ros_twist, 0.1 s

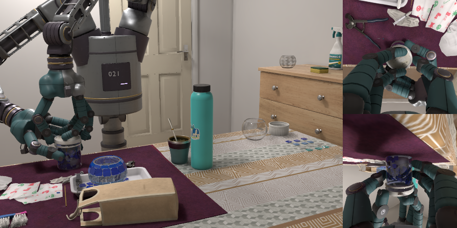R 698 -330 63, 64 65 -42, -71 71 0, 76, tips 0 -56 232, 37 49 234, 0 49 235, -37 80 235. L 700 -331 119, 1 -1 -100, 4 -100 1, 88, tips 0 56 232, 37 9 218, 0 -61 235, -37 11 216. Camera 1967 -456 473, -90 37 -23, 39 92 -2

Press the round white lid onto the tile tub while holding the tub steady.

right_twist: {linear: {x: 0.000, y: 0.000, z: 0.000}, angular: {x: 0.00, y: 0.00, z: 0.00}}
right_gripper: {position: 0.062}
right_thumb: {thumb_x: 0.000, thumb_y: 0.000, thumb_z: 0.000}
right_index: {index_x: 0.000, index_y: 0.000, index_z: 0.000}
right_middle: {middle_x: 0.000, middle_y: 0.000, middle_z: 0.000}
right_ring: {ring_x: 0.000, ring_y: 0.000, ring_z: 0.000}
left_twist: {linear: {x: 0.000, y: 0.000, z: 0.000}, angular: {x: 0.00, y: 0.00, z: 0.00}}
left_gripper: {position: 0.074}
left_thumb: {thumb_x: 0.000, thumb_y: 0.000, thumb_z: 0.000}
left_index: {index_x: 0.000, index_y: 0.000, index_z: 0.000}
left_middle: {middle_x: 0.000, middle_y: 0.000, middle_z: 0.000}
left_ring: {ring_x: 0.000, ring_y: 0.000, ring_z: 0.000}
